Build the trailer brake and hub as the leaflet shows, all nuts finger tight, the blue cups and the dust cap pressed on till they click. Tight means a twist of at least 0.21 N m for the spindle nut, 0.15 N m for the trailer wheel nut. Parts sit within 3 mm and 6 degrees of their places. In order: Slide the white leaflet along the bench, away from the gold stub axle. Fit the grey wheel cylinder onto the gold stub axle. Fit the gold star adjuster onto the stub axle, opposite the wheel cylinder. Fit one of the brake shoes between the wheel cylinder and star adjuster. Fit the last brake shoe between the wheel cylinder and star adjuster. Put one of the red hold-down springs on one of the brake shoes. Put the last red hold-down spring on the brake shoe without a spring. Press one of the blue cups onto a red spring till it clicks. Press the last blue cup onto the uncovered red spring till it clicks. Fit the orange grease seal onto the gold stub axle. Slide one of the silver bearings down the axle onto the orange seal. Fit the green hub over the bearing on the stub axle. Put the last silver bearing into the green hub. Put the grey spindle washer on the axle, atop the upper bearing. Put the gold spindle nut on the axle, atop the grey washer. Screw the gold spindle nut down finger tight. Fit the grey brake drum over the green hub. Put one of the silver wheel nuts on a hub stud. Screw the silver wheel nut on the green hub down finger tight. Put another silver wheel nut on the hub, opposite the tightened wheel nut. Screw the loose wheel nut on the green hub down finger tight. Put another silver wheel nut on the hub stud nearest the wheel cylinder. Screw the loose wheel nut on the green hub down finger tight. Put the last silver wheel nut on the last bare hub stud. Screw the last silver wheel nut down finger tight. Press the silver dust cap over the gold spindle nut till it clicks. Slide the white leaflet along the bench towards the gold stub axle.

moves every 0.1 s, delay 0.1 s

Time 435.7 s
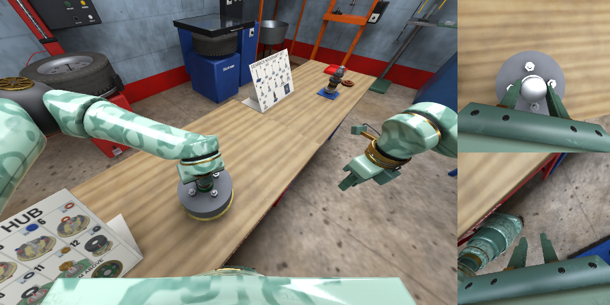C549 R589599305500600500593500538027e639535254 L481605315485593535591499542049e420535305 E500550

L500512500e503500501
hold
hold
hold
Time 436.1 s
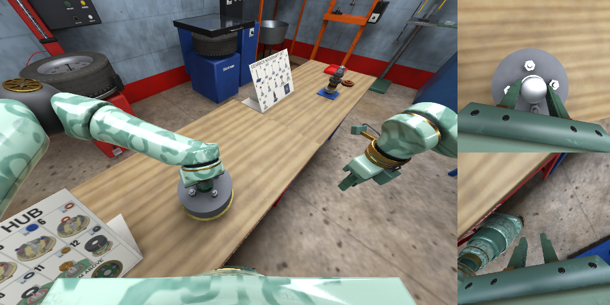C549 R589599305500600500593500538027e639535254 L481609315486593535591498541049e421536305 E500550

hold
L500501500
L500502500499500500500
L500503500
hold
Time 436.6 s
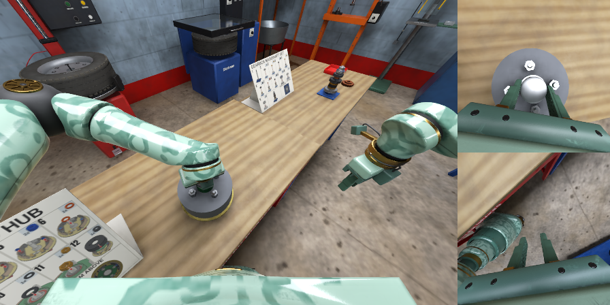C549 R589599305500600500593500538027e639535254 L481609315486593534591499541049e421536305 E500550

L499501500
L499501499
hold
L500501498
L501501499500500500500
L501501500
